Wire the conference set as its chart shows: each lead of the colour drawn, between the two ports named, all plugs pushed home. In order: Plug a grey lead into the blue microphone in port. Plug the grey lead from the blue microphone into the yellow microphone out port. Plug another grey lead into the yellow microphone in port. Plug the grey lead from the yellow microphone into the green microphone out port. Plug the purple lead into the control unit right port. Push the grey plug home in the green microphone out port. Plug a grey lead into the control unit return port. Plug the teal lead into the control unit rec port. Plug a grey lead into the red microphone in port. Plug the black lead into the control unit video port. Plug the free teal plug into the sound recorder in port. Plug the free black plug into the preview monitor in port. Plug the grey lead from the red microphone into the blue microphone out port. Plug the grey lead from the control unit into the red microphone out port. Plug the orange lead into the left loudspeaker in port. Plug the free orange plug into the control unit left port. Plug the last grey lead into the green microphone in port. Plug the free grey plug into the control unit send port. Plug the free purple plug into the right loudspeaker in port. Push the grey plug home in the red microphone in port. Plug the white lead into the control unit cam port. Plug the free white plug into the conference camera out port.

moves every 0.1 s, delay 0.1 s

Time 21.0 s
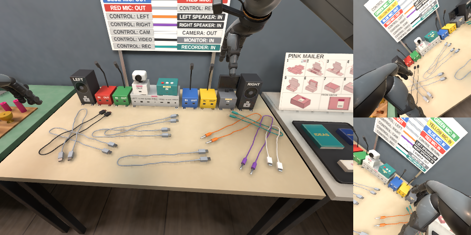C539 R540543367500600500507500600096t517487622i529606624m506607625r482607621e599534288 L400561330500600500493500400096t517513622i529394623m506393625r482393621e374571242 E504539

hold
R500497500 L500497500
R500491500e500491500 L500491500e500491500
R500484500e501483500 L500483500e500483499
R500477499e500478500 L500477499e500478500
R500473499e499476500 L500474499e499476502
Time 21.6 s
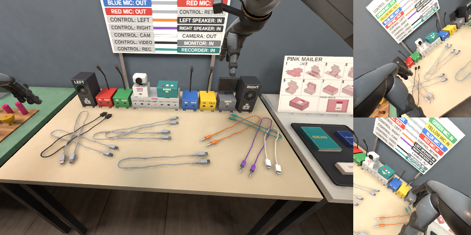C539 R540543367500600500507500600096t517487622i529606624m506607625r482607621e599535288 L400560330500600500493500400096t517513622i529394623m506393625r482393621e374572242 E504539

R500476500e499478500 L500476500e499478501
R500479500e500480500 L500479500e500479501
R500480500e500480500 L500480500e500480500
R500481500e500481500 L501481500e500481500
R500482500e501482500 L500482500e500482499
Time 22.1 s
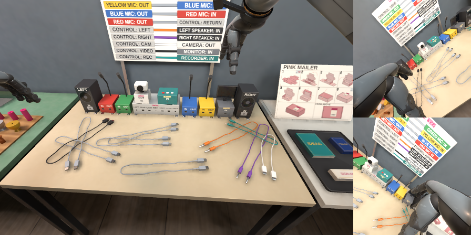C539 R540541367500600500507500600096t517487622i529606624m506607625r482607621e598534288 L400559330500600500493500400096t517513622i529394623m506393625r482393621e374571242 E504539

R500487500e502484499 L500487500e501485497
hold
hold
hold
hold
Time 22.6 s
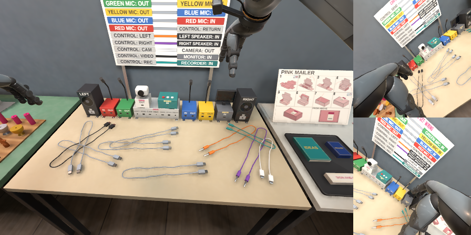C539 R540543367500600500507500600096t517487622i529606623m506607625r482607621e599534288 L400561330500600500493500400096t517513622i529394623m506393625r482393621e374571241 E504539

hold
B500500501
B500500510
B500500525
L499500499 B500500543
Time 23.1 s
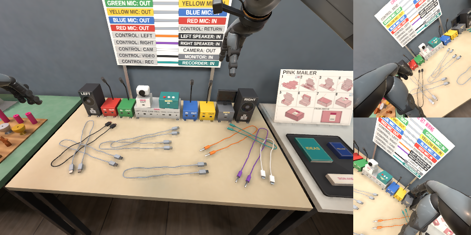C539 R540543367500600500507500600096t517487622i529606624m506607625r482607621e599534287 L400560330500600500493500400096t517513622i529394623m506393625r482393621e374571243 E504539

R497499500 L497500498 B500500556
R496499499 B500500566
L498500499 B500500569
B500500569
B500500563
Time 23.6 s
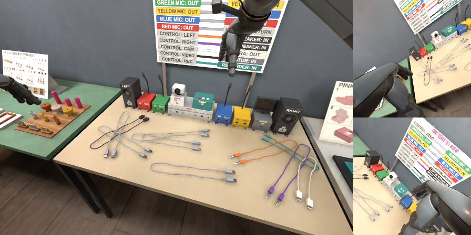C539 R540543367500600500507500600096t517487622i529606623m506607625r482607621e601534286 L399561329500600500493500400096t517513622i529394623m506393625r482393621e375571245 E504539

B500500554
B500500542
B500500528
R502500500 L502499501 B501500511
R504500500 L503499501 B507500501
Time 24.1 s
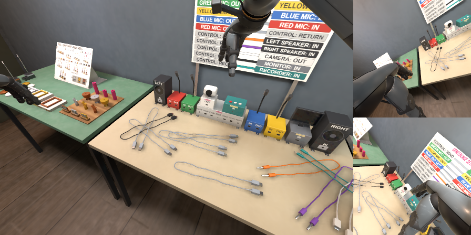C539 R540543367501600500507500600096t517487622i529606623m506607625r482607621e599534288 L399561329500600500493500400096t517513622i529394623m506393625r482393621e375572242 E504539

B519500498
B533500499
B544500499
B553500500
B559500500
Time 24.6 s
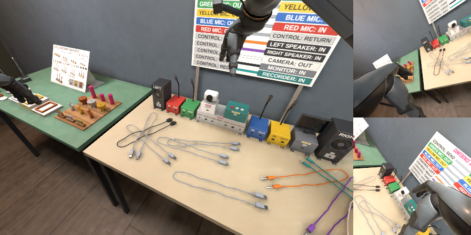C539 R540543367500600500507500600096t517487622i529606623m506607625r482607621e599534286 L400560330500600500493500400096t517513622i529394623m506393625r482393621e374571239 E504539

B561500501
B560500500
B554500500
B547500500
B537500501
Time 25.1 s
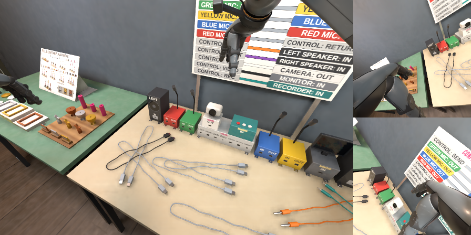C539 R540543367500600500507500600096t517487622i529606623m506607625r482607621e598533285 L400561329500600500493500400096t517513622i529394623m506393625r482393621e374571238 E504539

B524500500
L500498496 B511500499
B502500492
B499500477
L501499499 B499500459
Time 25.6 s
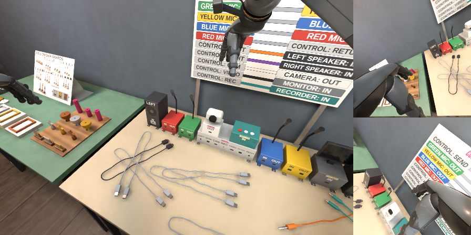C539 R540543367500600500507500600096t517487622i529606623m506607625r482607621e598534289 L400561330500600500493500400096t517513622i529394623m506393625r482393621e374571241 E504539

R503501502 B500500444
R504502502 L504500503 B500500435
R503501500 B500500432
B500500435
B500500444
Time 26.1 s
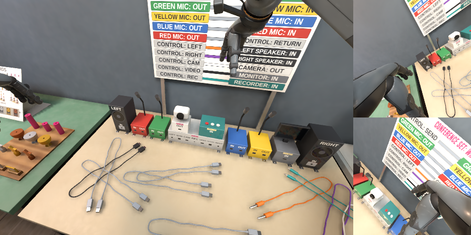C539 R541543367500600500507500600096t517487622i529606623m506607625r482607621e597534290 L400560330500600500493500400096t517513622i529394623m506393625r482393621e373571238 E504539

B500500457
R498500501 B500500474
L498501500 B500500490
R497499500 L497501499
hold
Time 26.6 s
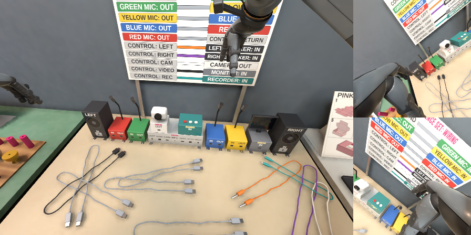C539 R540543367500600500507500600096t517487622i529606623m506607625r482607621e599534288 L400561330500600500493500400096t517513622i529394623m506393625r482393621e373571241 E504539

hold
L501499500
L501499500
hold
hold
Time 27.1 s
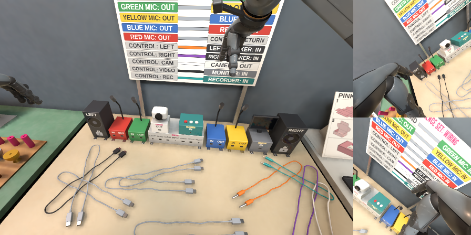C539 R540543367500600500507500600096t517487622i529606623m506607625r482607621e598533288 L400560330500600500493500400096t517513622i529394623m506393625r482393621e374571242 E504539

E499503
E494517
E488536
E484546
E487538
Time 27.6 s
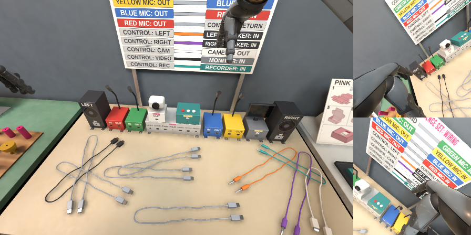C544 R536541369500600500504500600096t517487622i529606623m506607625r482607621e597532292 L397558328500600500496500400096t517513622i529394623m506393625r482393621e373569239 E502544

hold
hold
hold
hold
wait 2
R500500490 L507498506502506504500
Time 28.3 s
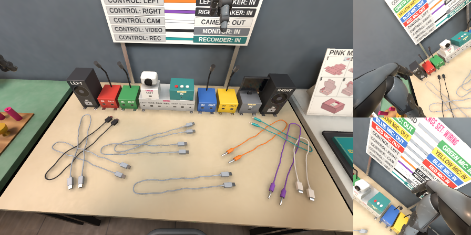C550 R531538372500600500500500600096t517487622i529606623m506607625r482607621e594529297 L393556325500600500500500400096t517513622i529394623m506393625r482393621e373567236 E500550

R499500479 L514495512504513508500
R500499469 L517494513504515509500
R500499465 L517494512505515508500
R499499465 L517495513506515508500
R498499471 L516495513506515508500
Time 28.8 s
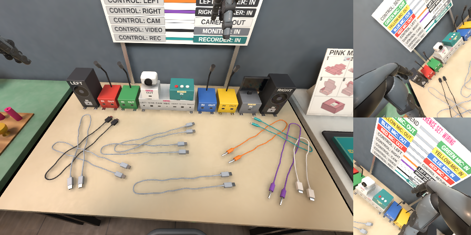C550 R530539359500600500500500600096t517487622i529606623m506607625r482607621e599529293 L399554331488599507478505402096t517513622i529394623m506393625r482393621e372563239 E500550

R499500484 L515496513507515507500
L515496513507515506500
R500500500 L516496513507515506500
R500500500500500500500 L517496514508515506500
L516497513509515506500
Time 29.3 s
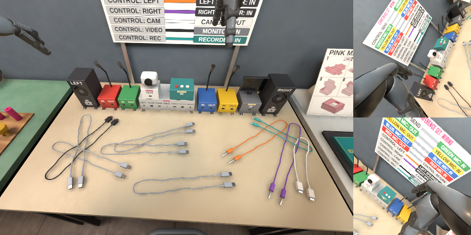C550 R530538351500600500500500600096t517487622i529606623m506607625r482607621e602529291 L408552339480595524451511414096t517513622i529394623m506393625r482393621e372560242 E500550

L516497513509515505500
L516498513508515504500
L517498514509515504500e500500503
L517499514509515504500e500501503
L516499514509515503500
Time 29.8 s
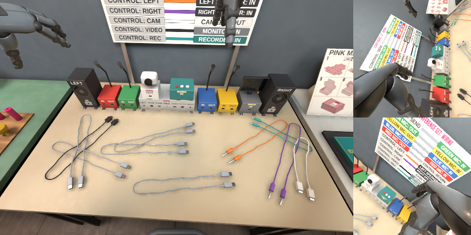C550 R530538351500600500500500600096t517487622i529606623m506607625r482607621e602529290 L417550347480587545427518434096t517513622i529394623m506393625r482393621e373560245 E500550

L517500515510515502500
L517501515510515502500
L516501515510515501500
L517500515510515501500
L516500515510514501500
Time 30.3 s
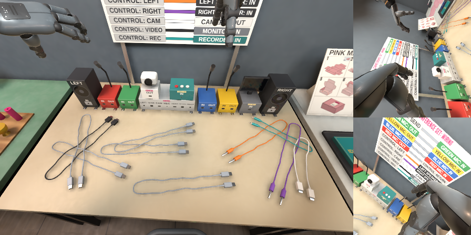C550 R530538351500600500500500600096t517487622i529606623m506607625r482607621e602529291 L427550355492577564411523461096t517513622i529394623m506393625r482393621e374563250 E500550

L514501513508513500500
L510501508505509499500
L504500503
L500499501501501500500
L500499500
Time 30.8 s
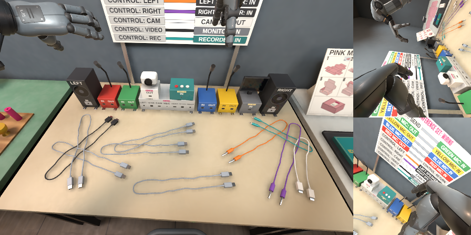C550 R530539351500600500500500600096t517487622i529606623m506607625r482607621e602529290 L433550361505569573406527481096t517513622i529394623m506393625r482393621e376567255 E500550

R500500500
hold
hold
hold
hold
R500500499500501501500
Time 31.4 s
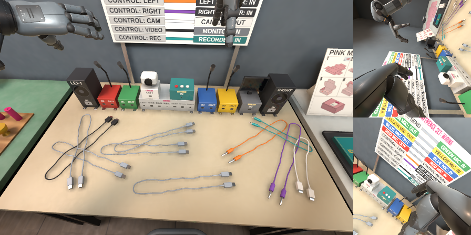C550 R530539352500600500500500600096t517487622i529606623m506607625r482607621e602529291 L433550361505568573405527482096t517513622i529394623m506393625r482393621e376567255 E500550

R500501499499502503500
R499503499499503506500
R499504499498505509500e506502495
R499505497497508512500e507500493
R498505496496510515500e509501491
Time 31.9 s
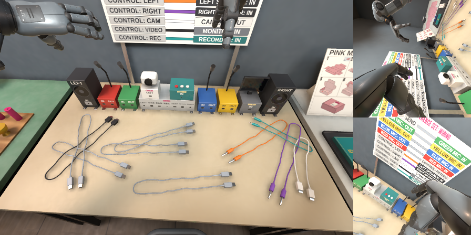C550 R529540351489599498507503600096t517487622i529606623m506607625r482607621e604530289 L433550361505568573405527482096t517513622i529394623m506393625r482393621e376567255 E500550

R498506496494512518500e509503491
R498506495493515520500e511504489
R498505495491517522500e513505487 L500500500
R498504494489519525500e513504485
R499503494487522527500e515505482
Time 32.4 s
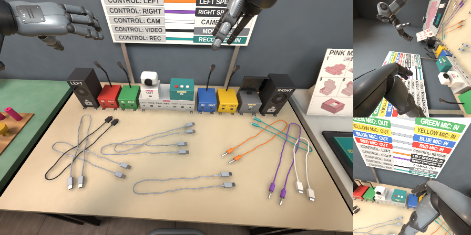C550 R526543348452588494529523593096t517487622i529606623m506607625r482607621e610532283 L433550361505568573405527482096t517513622i529394623m506393625r482393621e376567255 E500550

R500501495485525529500e514504481
R501499496483527530500e514502479
R503499496480529531500e514501477
R506498498478530532500e513500476
R508497499476532533500e512499475
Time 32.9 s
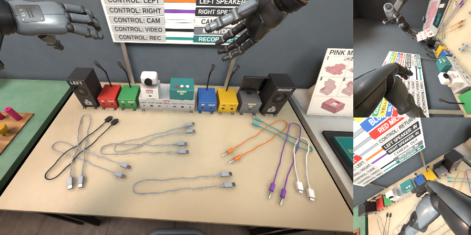C550 R525541347412547508543570558096t517487622i529606623m506607625r482607621e617533273 L433550361505568573405527482096t517513622i529394623m506393625r482393621e376567255 E500550

R511496501473534533500e511497474
R514497502471535533500
R517498503470535533500
R519500504468535533500
R521501504468535532500
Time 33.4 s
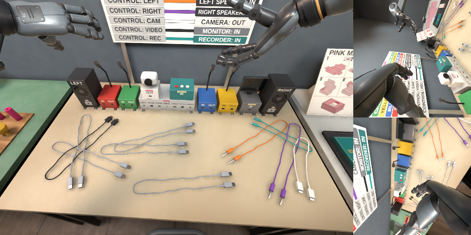C550 R533538350417505556501600492096t517487622i529606623m506607625r482607621e623531258 L433550361505568573405527482096t517513622i529394623m506393625r482393621e376567255 E500550

R522503505468535532500
R522505504468534532500
R523506504469533531500
R523507503470532530500
R522508502472530529500
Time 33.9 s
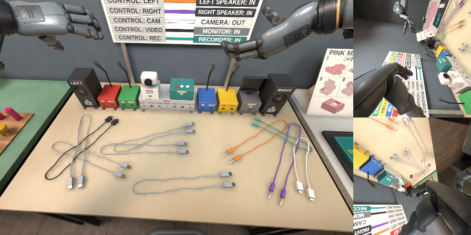C550 R548540353465514592429561463096t517487622i529606623m506607625r482607621e624526245 L433550361505568573405527482096t517513622i529394623m506393625r482393621e376567255 E500550

R521508502473528528500
R520508502475527527500
R519508501479525524500
R517507501481523522500
R515506500483520520500
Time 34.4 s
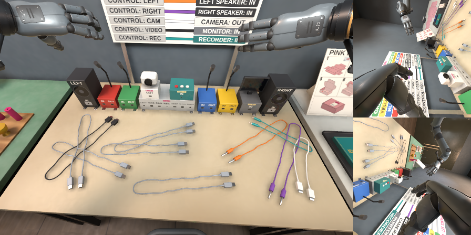C550 R561546354497548588400503495096t517487622i529606623m506607625r482607621e622521236 L433550361505568573405527482096t517513622i529394623m506393625r482393621e376567255 E500550

R513505500486518518500e494489491
R512505501489515514500
R509504500491512511500
R506503500494509509500
R504502500497505505500
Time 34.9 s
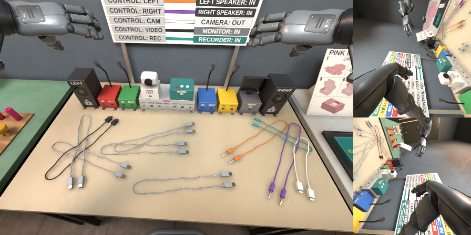C550 R568549354503566575406476526096t517487622i529606623m506607625r482607621e619516232 L433550361505568573405527482096t517513622i529394623m506393625r482393621e376567255 E500550

R502500500498502502500
R501500500
hold
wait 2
Rm500493500r500499500
Rm500467495r502480501
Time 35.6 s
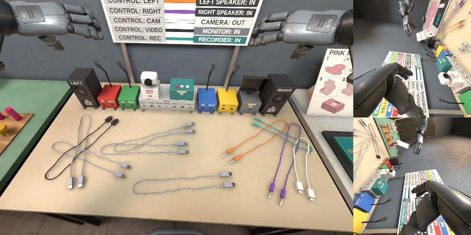C550 R568550354503568573408473529096t517487622i529606623m506607625r482607621e619515231 L433550361505568573405527482096t517513622i529394623m506393625r482393621e376567255 E500550

Ri500499500m500445474r504448488
Rm500449458r505438458
Rm500471461r503458448
Rr501485461
Rm500497492
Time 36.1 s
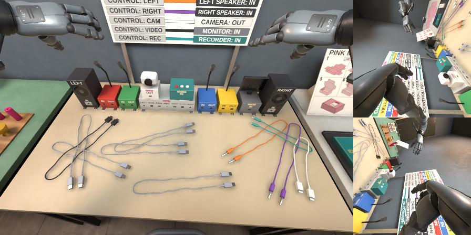C550 R568550354503568573408473529071t517487622i529605624m506545582r487540577e619515231 L433550361505568573405527482096t517513622i529394623m506393625r482393621e376567255 E500550

Rm500500495r500500494
R499502500500501500500t500503501i499492502m500500496
R493512500500503502500t500508502i499487502
R487523501501505503500t500511502i499485501
R482534502501507504500t500511501i499489500
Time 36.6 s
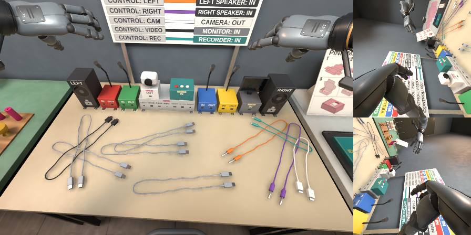C550 R566554354504568573410472532061t517492623i528595625m506544575r487540566e619516232 L433550361505568573405527482096t517513622i529394623m506393625r482393621e376567256 E500550

R479541503501508504500t500511500i499490500
R477544503501508504500t500510500i499489500
R476544502501509505500t500510500i499489500
R476543502502509505500t500510500i499489500e506529530
R475544502502510505500t500509500i499488500
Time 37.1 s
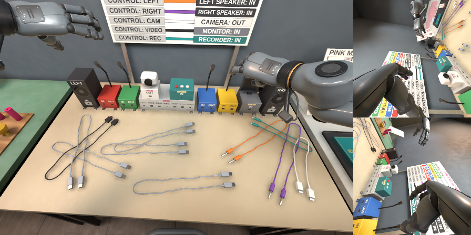C550 R555577355511568572418464546035t517509624i526577625m506544575r487540566e624528243 L433550361505568573405527482096t517513622i529394623m506393625r482393621e376567255 E500550

R473541503502512505500t500508500i500494500
R473543503501515506500t500508500i500493500
R474539503502516505500t500509500
R474536503502517504500t500504499i500497499
R476530504501518503500t500508498i499490497m500500499r500500499
